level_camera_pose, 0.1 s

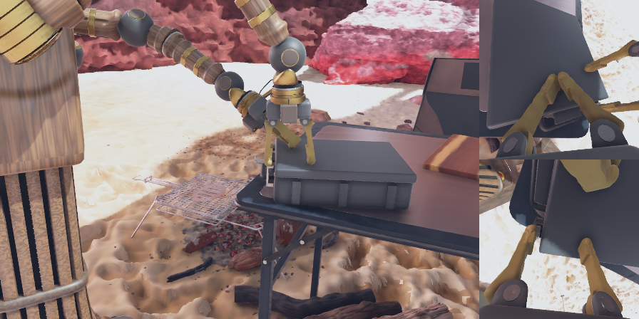R 109 298 855, 7 100 -1, 99 -7 -7, 73. L 127 292 949, 71 51 -48, -11 -59 -80, 0. Camera 1127, 1 34 94, 100 -2 0
R527575464507600499599493493073 L532573487571551452489441420000

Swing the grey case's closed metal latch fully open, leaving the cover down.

R527580464507600499599493493077 L532576487570553452490441420000
